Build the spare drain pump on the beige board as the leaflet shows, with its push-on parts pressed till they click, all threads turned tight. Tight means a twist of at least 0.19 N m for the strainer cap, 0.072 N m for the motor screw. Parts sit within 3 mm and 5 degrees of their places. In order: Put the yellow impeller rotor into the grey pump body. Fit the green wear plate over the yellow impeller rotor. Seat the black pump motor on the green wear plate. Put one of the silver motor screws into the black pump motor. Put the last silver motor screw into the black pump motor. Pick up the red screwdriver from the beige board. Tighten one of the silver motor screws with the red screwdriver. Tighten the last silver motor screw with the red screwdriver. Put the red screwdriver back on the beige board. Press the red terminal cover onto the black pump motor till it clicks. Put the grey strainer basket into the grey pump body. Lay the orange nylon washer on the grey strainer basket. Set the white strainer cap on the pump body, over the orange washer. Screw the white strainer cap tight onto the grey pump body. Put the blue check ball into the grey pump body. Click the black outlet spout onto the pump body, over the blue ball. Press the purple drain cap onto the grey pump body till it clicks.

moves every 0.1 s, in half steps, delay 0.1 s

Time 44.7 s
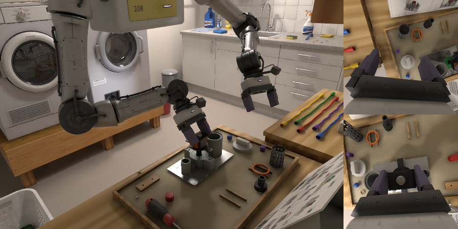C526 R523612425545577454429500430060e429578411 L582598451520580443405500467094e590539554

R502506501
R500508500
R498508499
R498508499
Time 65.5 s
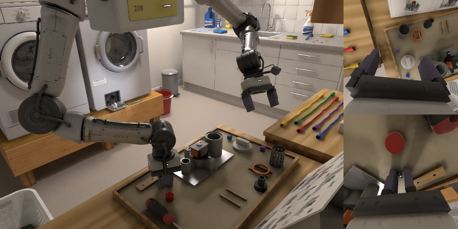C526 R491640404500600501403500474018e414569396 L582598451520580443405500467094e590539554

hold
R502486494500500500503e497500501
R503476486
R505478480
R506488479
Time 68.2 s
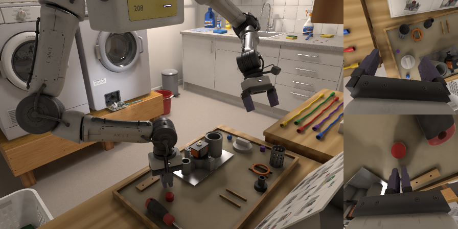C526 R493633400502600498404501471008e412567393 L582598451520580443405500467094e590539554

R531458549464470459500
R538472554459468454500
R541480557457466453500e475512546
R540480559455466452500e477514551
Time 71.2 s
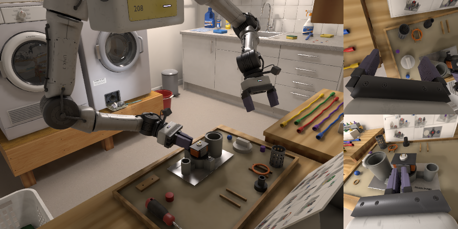C526 R514623435584521450449500414008e413577419 L582598451520580443405500467094e590539554

R500502500
hold
hold
R500498500500500500510
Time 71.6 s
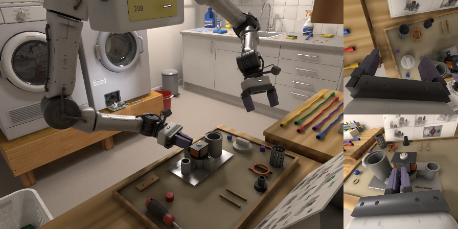C526 R514623435584522450449500414008e413577419 L582598451520580443405500467094e590539554

R500498500500502500508
hold
hold
hold
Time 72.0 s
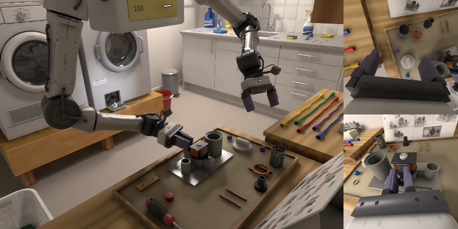C526 R514623435584522450449500414016e413577420 L582598451520580443405500467094e590539554

R500502500
hold
hold
hold
R501470498500500500527
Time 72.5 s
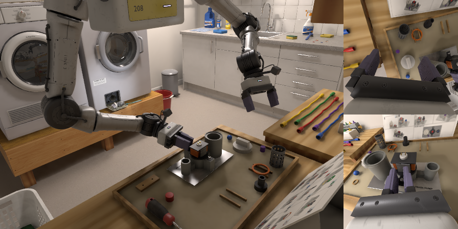C526 R514623435584522450449500414016e413577420 L582598451520580443405500467094e590539554

R498444493503500503500
R487442464514502515500
R478458431524504528500e456474446
R472480405533506539500e464468423
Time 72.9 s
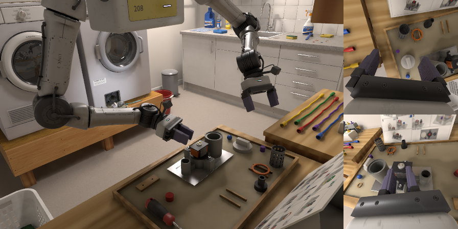C526 R512613427580535451447502415035e406573414 L582598451520580443405500467094e590539554

R471500398538506543500e477464411
R467510397541506546500
R465510396541506546500
R464508398538508548500
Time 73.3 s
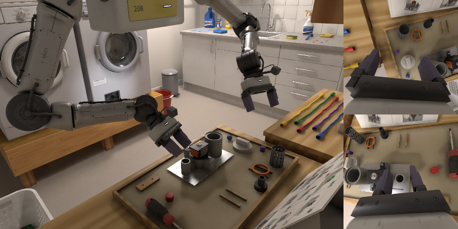C526 R505613406561570463442507419043e403565394 L582598451520580443405500467094e590539554

R462508399538510550500
R462508399537512551500
R462508399537512551500
R461508401535512551500
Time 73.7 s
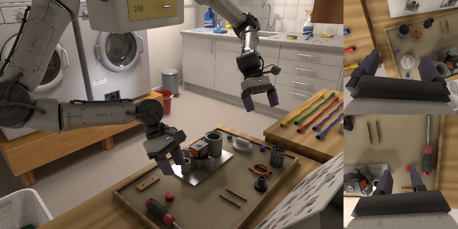C526 R498615384528594481434505425043e407553375 L582598451520580443405500467094e590539554

R462512406534512548500
R472538429528508535500
R483566458517506523500
R490572486509502512500
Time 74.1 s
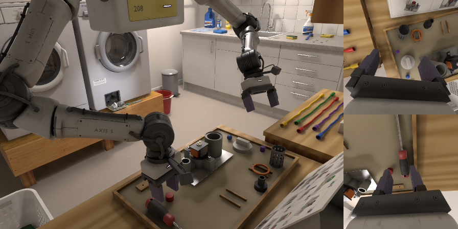C526 R492622368501600499429500430043e414550368 L582598451520580443405500467094e590539554

R499556497
R500530500
R499512502
hold
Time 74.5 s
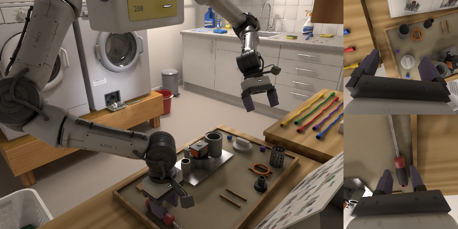C526 R492630368500600500429500430043e416552370 L582598451520580443405500467094e590539554

hold
R501520503500502500500
R501540503
R501548503500502500500
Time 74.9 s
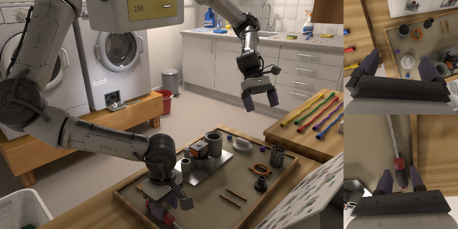C526 R491634368500600500428500431043e417554371 L582598451520580443405500467094e590539554

R500538500
R500522500
hold
R500500500
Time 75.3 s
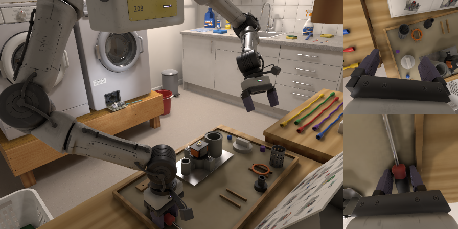C526 R492640368500600500428500431043e419556373 L582598451520580443405500467094e590539554

hold
R500500500498500499460
R500500500500500500460
R500500500500500500460
hold
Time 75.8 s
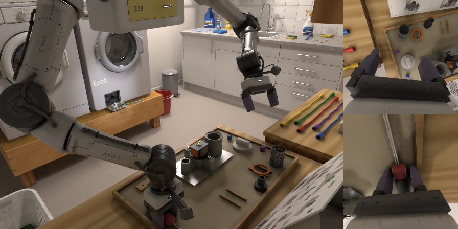C526 R491639368500600500428500431034e419556373 L582598451520580443405500467094e590539554

R500500500500500500466
hold
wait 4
R505472504502504501500 L490490488497510501460
R516442510504510499500 L480480474496520501460
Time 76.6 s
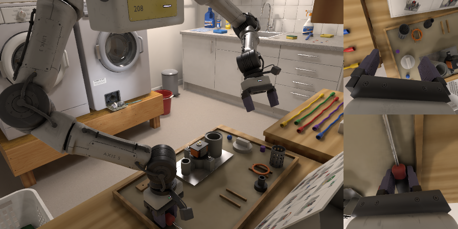C526 R491639368500600500428500431031e419555372 L582598451519580443405500468094e590539553

R544430524514524497500e507500498 L472470458494528500460
R569434544525538496500 L466466452494532500500
R584438556531548496500 L462462450494536500463
R589440555531550496500 L461462450494536500500
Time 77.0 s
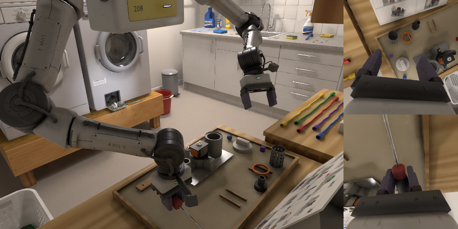C526 R502625375503599512415509448031e423557373 L575591442507577437401499488075e594538547

R588442557531550496500 L461462450493536502500
R588444557531550496500 L460462452493536502500
R589442555532550499500 L462462450494536500500e530478445
R587442554535548504500 L461462450494536500500e538464435
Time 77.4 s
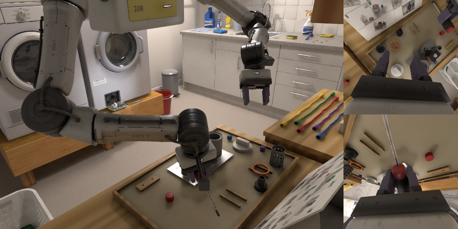C526 R520613387514594531403519486031e435562378 L567583431489574434401499515052e600535536

R589440555537546509500 L464464453494534500500e540452429
R588440557539544510500 L466466458495532502500e538446431
R585442554537542509500 L474474467496526501500e531450443
R580446550535540510500 L481482476497518501500e522460455
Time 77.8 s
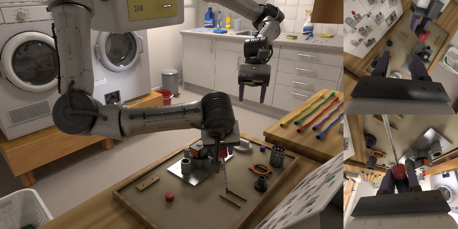C526 R539600399522584550403511523031e449566385 L559576422473571435408500538052e607525523

R564456540529532508500 L490492488499510502500e511478476
R545468529520524505500 Le505490493
R522484514510512501500 L497500501
R507496505504504501500
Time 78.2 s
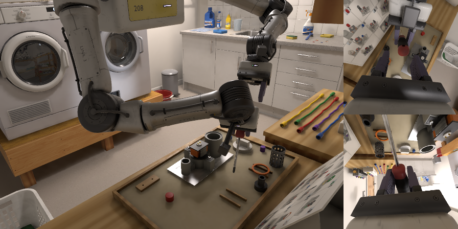C526 R550592406529576559410501543031e456567389 L558574420469571437410500544052e609522519

hold
hold
R500500500 L493514485e499506480
L487530470e497508456
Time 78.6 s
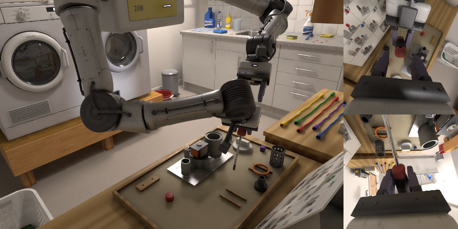C526 R551592407529575560410499545031e457567389 L557574419469571437410499544052e609523518

L482540462e497504444
L483540464e496502441
L484536469e495500447
L487528476e497498456
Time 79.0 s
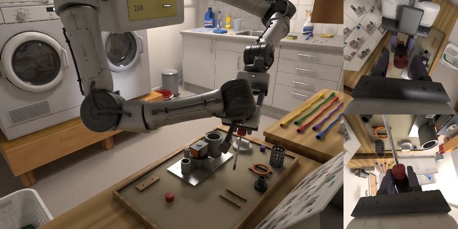C526 R551592407529575560410500544031e457567389 L554582413469571437410499544052e608523509

L494514487e498498476
L499506496501498498500e499500491
L500500500
hold
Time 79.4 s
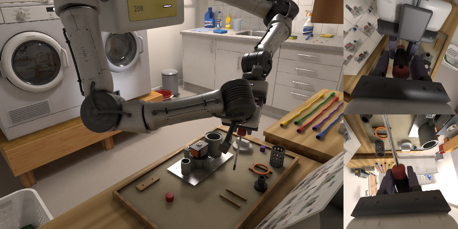C526 R551592407529575560410500544031e457567389 L553585409469571437410500543052e608523503

L500500500500500500460
L500500500500500500460
L500500500500502500460
hold
L500500500500500500460
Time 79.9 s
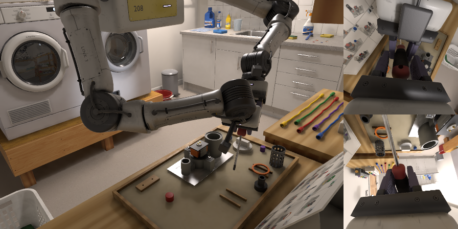C526 R551592407529575560410500544031e457567389 L553585409469571437410500544043e608523503

L500500500500498500461
hold
hold
hold
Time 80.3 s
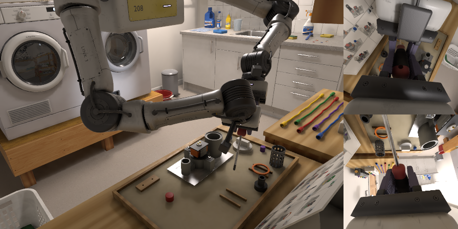C526 R551592407529575560410500544031e457567389 L553585409469571437410500544033e608523503

hold
hold
hold
R500500500500500500515
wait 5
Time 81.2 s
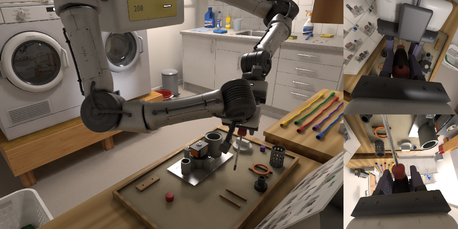C526 R551592407529575560410500544046e457567389 L553585409470571437410500543033e607523503

hold
hold
R493486489
R487470476
R485458465
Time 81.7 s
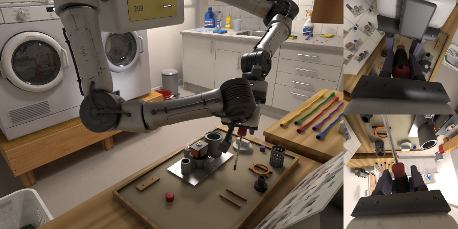C526 R550589404529575560410500544046e456566388 L553585409470571437410500543033e607523503

R480458465499500497500 L500494500
R470482472487490489500 L499474502e511470493
R457508478471476479500 L494452504504496501500e514458490
R443526480458464470500 L472448518521476507500e507480492
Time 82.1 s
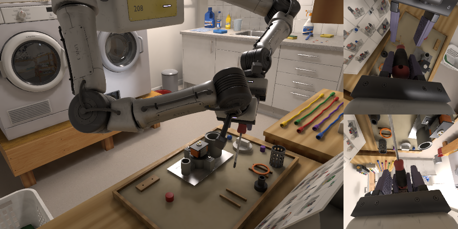C526 R544585398531578554408511537046e450564383 L552580410470571437409500542033e609518502

R432530476449458465500 L446460534539454516500
R425532473445456463500 L424478545552440521500
R427530474443454465500e401486486 L420494552557432520500
R427530474442452471500e404480489 L417504555558426516500
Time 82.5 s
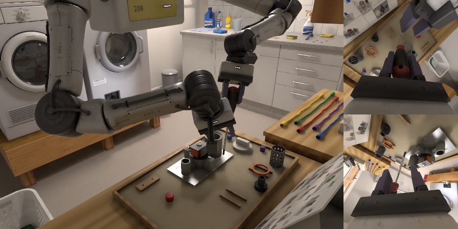C526 R529591393539586532409542496046e430562378 L539575418482587454402480500033e606523495

R427530474441452475500 L414506556555424511500
R429530473440452477500 L415504554550422503500
R428530474439452480500 L417506555547420498500
R427530474437452486500 L425520550544426497500
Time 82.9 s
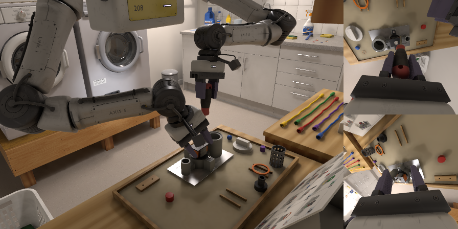C526 R514598387546588509427543447046e411555376 L522576430496598483420486442033e594535480

R427528474436452490500 L436534541536438496500
R428526474437454492500 L461542526522462497500
R434524476441458494500 L483540513509484499500
R449520482451466495500 L499526502
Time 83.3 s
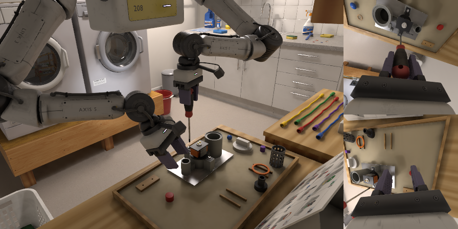C526 R499603382553584486454514412046e396547375 L513584436500600499441500419033e583545476

R464514487465476498500 L500510500
R481506493481488500500
R493502495
hold
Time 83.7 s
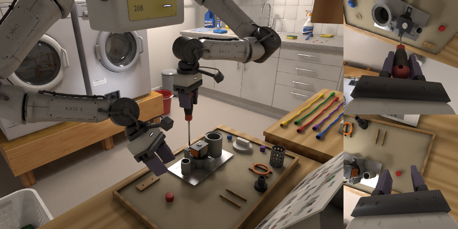C526 R494605380556580478464499407046e391544375 L513585436501600499441500419033e583546476

hold
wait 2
L498506499502500501500
L498512499
L497516501
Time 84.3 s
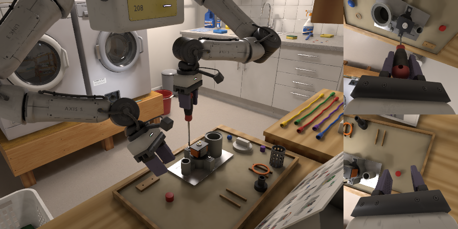C526 R494605380556580478464500407046e391544375 L513586436500600500441500419033e583546476

L500514500
L500508500
L500506500
hold
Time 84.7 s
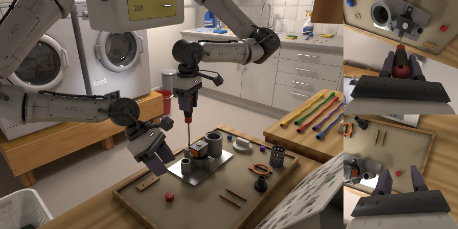C526 R494605380556580478464500407046e392544375 L512587436500600500441501419033e583547477

hold
L500506500499544502500
L500504500499588502500
L500504500500608500500
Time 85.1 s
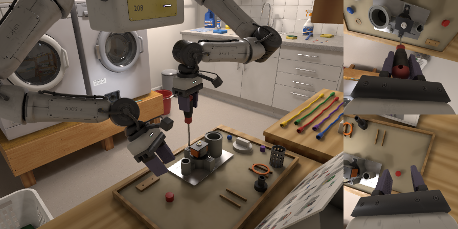C526 R494605380556580478464500407046e391544375 L513588436500600500420500440033e585542474

L498504499500608500500
L498504499500608500500
L500504500499610502500e510454467
L499504502497610501500
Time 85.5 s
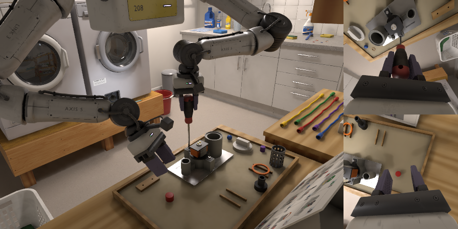C526 R494605380556580478464500407046e391544375 L513588435500600501401500514033e588531466

L499504502497602501500
L498498499500566500500
L498492499500520500500
L498490499500462500500
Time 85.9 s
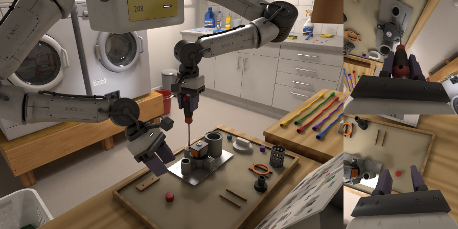C526 R494605380556580478464500407046e391544375 L512587436500600500418500557033e588525461

L500494500499416502500
L500500500500396500500
L500500500500394500500e490556539
L500500500500392500500
